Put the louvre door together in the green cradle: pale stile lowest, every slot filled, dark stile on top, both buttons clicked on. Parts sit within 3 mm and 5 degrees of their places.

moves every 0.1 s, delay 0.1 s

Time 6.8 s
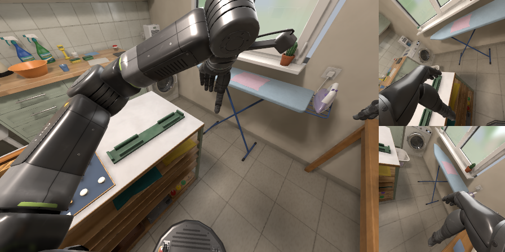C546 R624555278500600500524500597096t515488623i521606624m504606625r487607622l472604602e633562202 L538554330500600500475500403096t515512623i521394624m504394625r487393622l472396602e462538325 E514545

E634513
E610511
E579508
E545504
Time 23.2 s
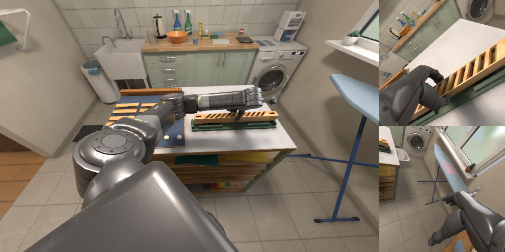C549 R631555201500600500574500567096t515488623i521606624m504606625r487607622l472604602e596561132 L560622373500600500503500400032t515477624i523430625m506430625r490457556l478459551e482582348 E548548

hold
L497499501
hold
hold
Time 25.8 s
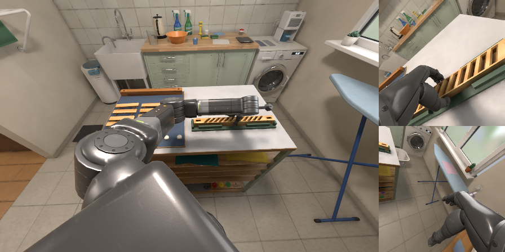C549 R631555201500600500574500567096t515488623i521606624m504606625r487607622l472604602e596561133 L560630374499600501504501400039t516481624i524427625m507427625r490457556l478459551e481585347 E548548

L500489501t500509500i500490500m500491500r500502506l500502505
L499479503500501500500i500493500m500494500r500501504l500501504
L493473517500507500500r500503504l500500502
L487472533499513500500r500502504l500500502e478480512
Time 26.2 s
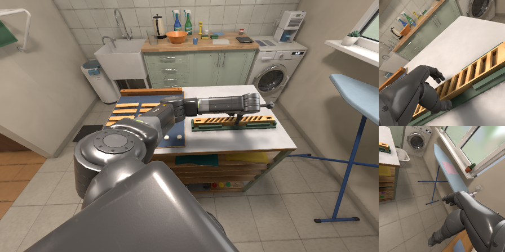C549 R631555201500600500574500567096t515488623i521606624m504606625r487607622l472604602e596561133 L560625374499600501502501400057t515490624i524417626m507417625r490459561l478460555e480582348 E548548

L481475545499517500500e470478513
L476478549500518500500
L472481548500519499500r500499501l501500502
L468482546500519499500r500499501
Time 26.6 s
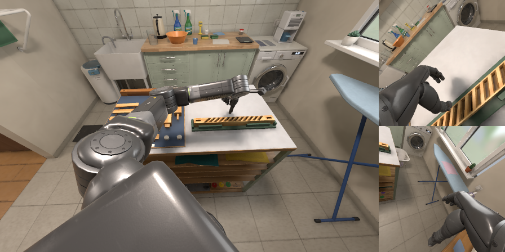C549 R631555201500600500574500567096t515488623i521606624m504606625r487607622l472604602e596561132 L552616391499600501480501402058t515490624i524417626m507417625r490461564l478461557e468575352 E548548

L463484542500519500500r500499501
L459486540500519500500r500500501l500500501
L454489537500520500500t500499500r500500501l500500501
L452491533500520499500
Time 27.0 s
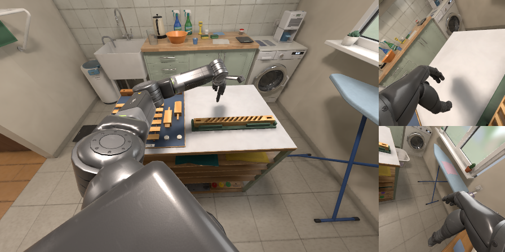C549 R631554201500600500574500567096t515488623i521606624m504606625r487607622l472604602e596561132 L538610408499600500455500411058t515490624i524417625m507417625r490460566l479461559e454570353 E548548

L449493527500520499500
L446495523500519500500e465488494
L444497517500519500500e466487493
L443500512500519500500
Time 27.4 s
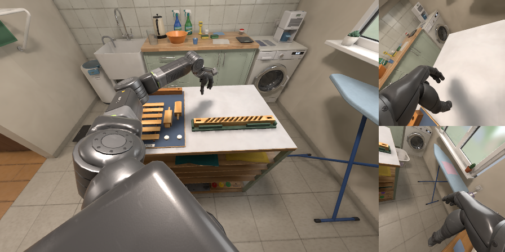C549 R631554201500600500574500567096t515488623i521606624m504606625r487607622l472604602e596561132 L518607419500600500433500426058t515490624i524417625m507417625r490460566l479461559e440565350 E548548

L444503505500520500500
L444505499500520500500
L444507491500520500500
L446508484500520500500
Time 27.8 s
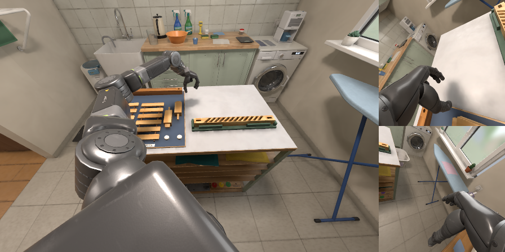C549 R631554201500600500574500567096t515488623i521606624m504606625r487607622l472604602e596561132 L495609420500600500416500446058t515490624i524417625m507417625r490460566l479461559e427562346 E548548

L450511475500520500500
L455511468500519500500
L462513460499519500500
L469514455499519500500
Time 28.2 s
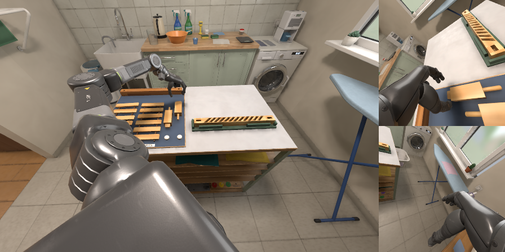C549 R631554201500600500574500567096t515488623i521606624m504606625r487607622l472604602e597561132 L475613410500600501405501470058t515490624i524417625m507417625r490460566l479461559e414552338 E548548

L477514451499519500500
L484513451499517500500
L491510458499511500500
L496507470499506500500
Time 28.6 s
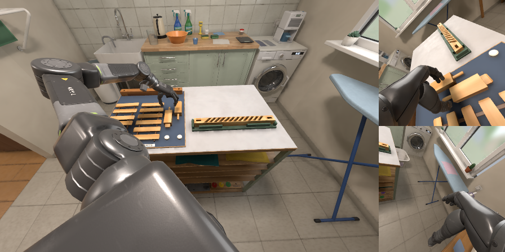C549 R631554201500600500574500567096t515488623i521606624m504606625r487607622l472604602e597561133 L466619392501600500400501494058t515490624i524417625m507417625r490460566l479461559e407540331 E548548

L499504484
hold
hold
hold
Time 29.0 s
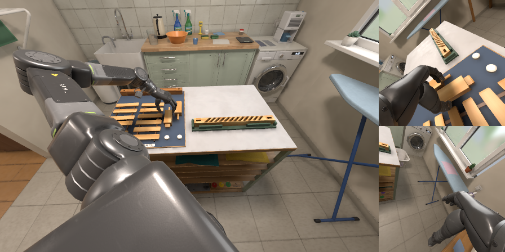C549 R631554201500600500574500567096t515488623i521606624m504606625r487607622l472604602e597561133 L465620386501600500400501497058t515490624i524417625m507417625r490460566l479461559e406538329 E548548

hold
hold
L502499500
L503499501
L503500501
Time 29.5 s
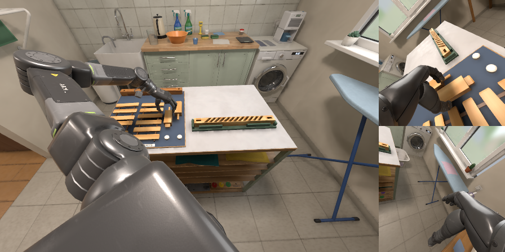C549 R631554201500600500574500567096t515488623i521606624m504606625r487607622l472604602e597561133 L466620386501600500400501497058t515490624i524417625m507417625r490460566l479461559e406538329 E548548

hold
hold
hold
L501506499
L502512499500500501500
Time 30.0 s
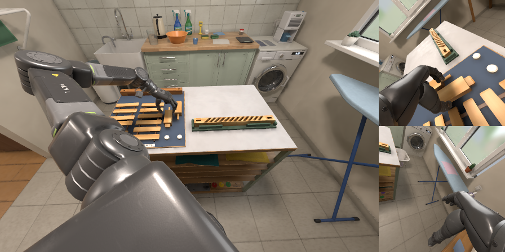C549 R631554201500600500574500567096t515488623i521606624m504606625r487607622l472604602e597561133 L466620386501600500400501497058t515490624i524417625m507417625r490460566l479461559e406539329 E548548

L502516499
L501516500
L500515500
L500513501
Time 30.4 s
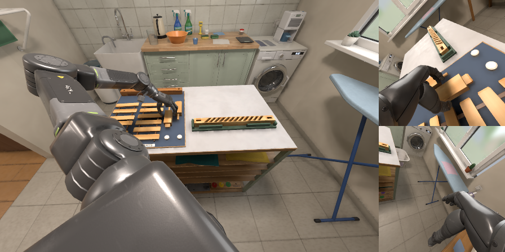C549 R631554201500600500574500567096t515488623i521606624m504606625r487607622l472604602e597561132 L466627385500600500400500497058t515490624i524417626m507417625r490460566l479461559e407541331 E548548

L501508501
hold
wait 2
Lt500495500i500505500m500505500
L501499500
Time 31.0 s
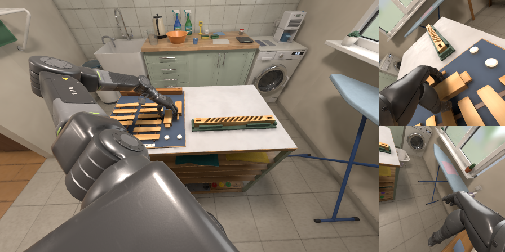C549 R631554201500600500574500567096t515488623i521606624m504606625r487607622l472604602e597561133 L466630385500600500400500497057t515490624i524417626m507417625r490460566l479461559e408542332 E548548

Li500505500m500505500
Lt499496500i500505500m500505500
Lt499496500i500505500m500505500
Lt500496500i500505500m500505500
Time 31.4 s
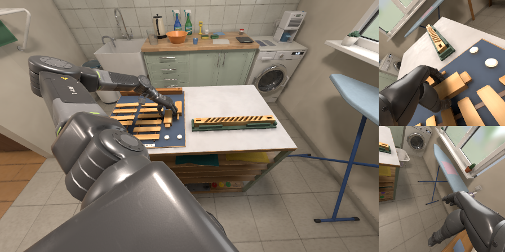C549 R631554201500600500574500567096t515488623i521606624m504606625r487607622l472604602e597561132 L466629385500600500400500497045t515484624i524424626m507424625r490460566l479461559e408542332 E548548

Lt500496500i500505500m500505500
Li500502499m500502499
Lt501487498i499505499m500505498r500499498l500500499
Lt502478495i499509498m499508497r500500497l501500497
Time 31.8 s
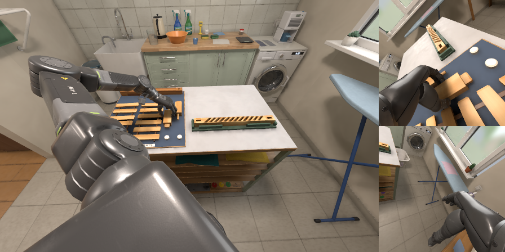C549 R631554201500600500574500567096t515488623i521606624m504606625r487607622l472604602e597561132 L466629385500600500400500497041t515483625i524427625m507427625r490460566l479461559e408542332 E548548

L501494500t502476494i499511498m499510497
L501484500t502476494i499513497m499512496r500500497
L502473508503500500500m500512497r500500497l500500498
L503467521507500500500l500500498
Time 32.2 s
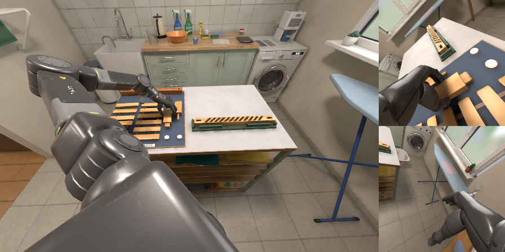C549 R631554201500600500574500567096t515488623i521606624m504606625r487607622l472604602e597561132 L466626385500600500400500497039t515480624i524427625m506427625r490460562l479461556e407540330 E548548

L508462531511500500500r500500497l500500498
L514459536513499501500t501477494l500499498
L522458535514500501500r500500497l500499498
L528459531514500501500
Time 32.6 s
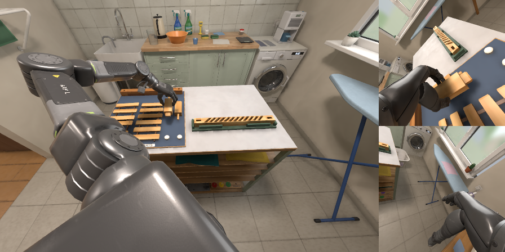C549 R631554201500600500574500567096t515488623i521606624m504606625r487607622l472604602e597561132 L470611398499599515400500497038t515481624i524427625m507427625r491460559l479460554e408541331 E548548

L536460526515500500500r500499498l500499498
L542462521515500500500
L548466516515500500500
L551469512514500501500r499499499l500499499
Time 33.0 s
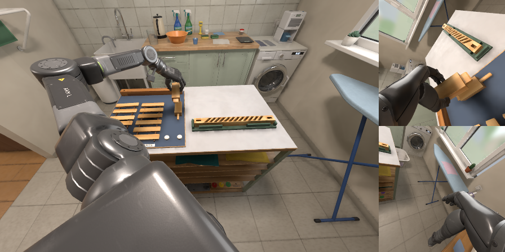C549 R631554201500600500574500567096t515488623i521606624m504606625r487607622l472604602e597561132 L484595409499594534400500497038t515481624i524427625m507427625r491459557l478459551e412548336 E548548

L553473508514500501500
L555475505515500500500e532529521
L557478501515500500500r500498499e534524519
L558480498515500501500e538520519
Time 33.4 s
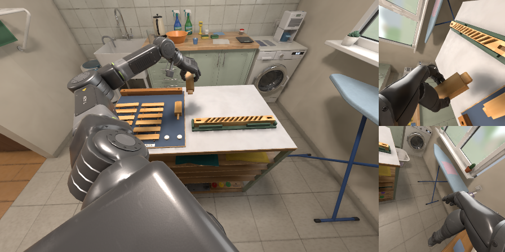C549 R631554201500600500574500567096t515488623i521606624m504606625r487607622l472604602e597561132 L505585412498586551400500497038t515481624i524427625m507427625r490458556l478458551e424560344 E548548

L559483495515500501500e541522517
L559485493515500500500e543519515
L559489491515500500500
L560491489515500501500
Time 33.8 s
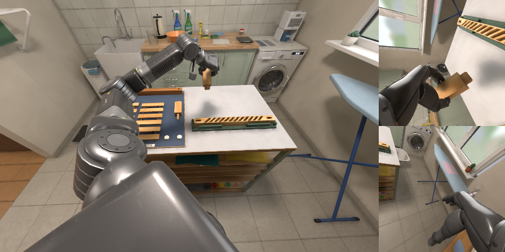C549 R631555201500600500574500567096t515488623i521606624m504606625r487607622l472604602e596561132 L528578410498574567400500497038t515481624i524427625m507427625r490457556l478458551e441568350 E548548

L559493487515500501500
L559495485515500500500
L558498484515500500500
L558501482515501501500
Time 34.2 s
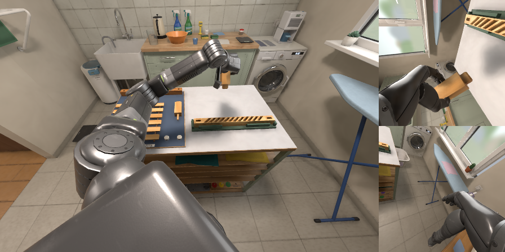C549 R631555201500600500574500567096t515488623i521606624m504606625r487607622l472604602e596561132 L551576406497559581400500496038t515481624i524427625m507427625r490457556l478458551e461574352 E548548

L557503481515501501500
L555506480515500500500
L555508477515500500500
L554511476515500500500
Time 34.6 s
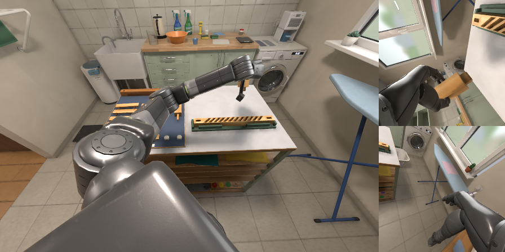C549 R631555201500600500574500567096t515488623i521606624m504606625r487607622l472604602e596561132 L574577398497542591400500497038t515481624i524427625m507427625r490457556l478458551e481580349 E548548

L552516474515500500500e545512483
L549520473515500501500
L545525471515501501500
L541530470515501500500
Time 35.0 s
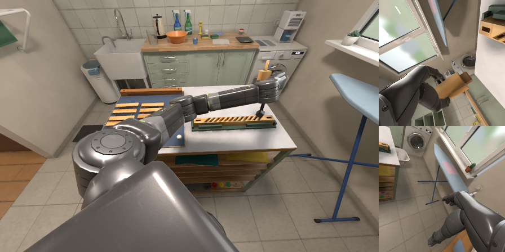C549 R631554201499600500574500567096t515488623i521606624m504606625r487607622l472604602e596561132 L595583388496523597400500496038t515481624i524427625m507427625r490457556l478458551e498584341 E548548

L534536469514501500500
L527541469513500500500
L518539472510500500500
L509531479506500500500
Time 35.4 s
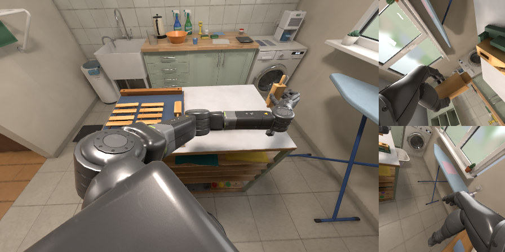C549 R631554201500600500574500567096t515488623i521606624m504606625r487607622l472604602e596561133 L608597376497505600400500497038t515481624i524427625m507427625r490457556l478458551e508593329 E548548

L502519488503501500500
L499508495
hold
hold
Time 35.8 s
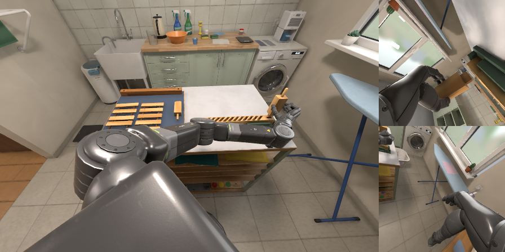C549 R631554201500600500574500567096t515488623i521606624m504606625r487607622l472604602e596561133 L610604371497500600400500497038t515481624i524427625m507427625r490457556l478458551e509595327 E548548

hold
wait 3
L497498501
hold
L497499500
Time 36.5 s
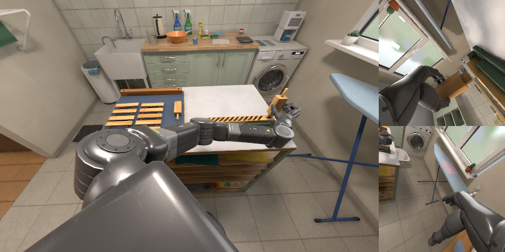C549 R631554201499600500574500567096t515488623i521606624m504606625r487607622l472604602e596561133 L609604372497500600400500497038t515481624i524427625m507427625r490457556l478458551e509595327 E548548

hold
hold
L499501500502500501500
L500503499
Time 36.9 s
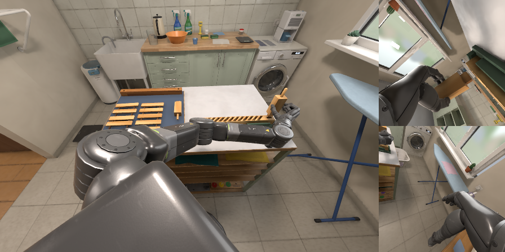C549 R631554201500600500574500567096t515488623i521606624m504606625r487607622l472604602e596561133 L609604371497500600400500497038t515481624i524427625m507427625r490457556l478458551e509595327 E548548

L500502499502500501500e503498499
L499500499e502497500
hold
hold
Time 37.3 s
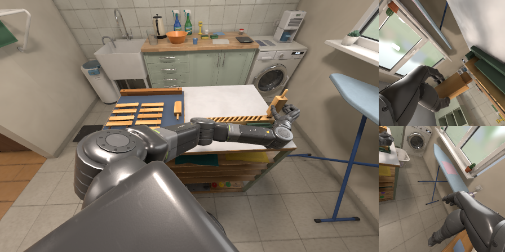C549 R631555201500600500574500567096t515488623i521606624m504606625r487607622l472604602e596561133 L610605371497498600400499497038t515481624i524427625m507427625r490457556l478458551e509595327 E548548

hold
hold
L499499501
hold
L499500501
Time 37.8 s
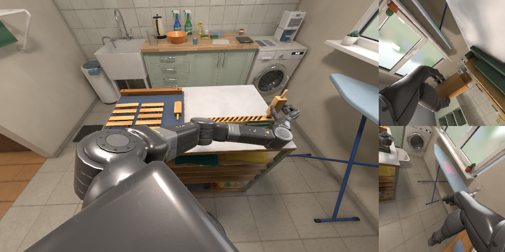C549 R631555201499600500574500567096t515488623i521606624m504606625r487607622l472604602e596561133 L609605371497498600400498497038t515481624i524427625m507427625r490457556l478458551e509595327 E548548

L499502500
L499508500i499512498m499513496
L499513500
L499515500
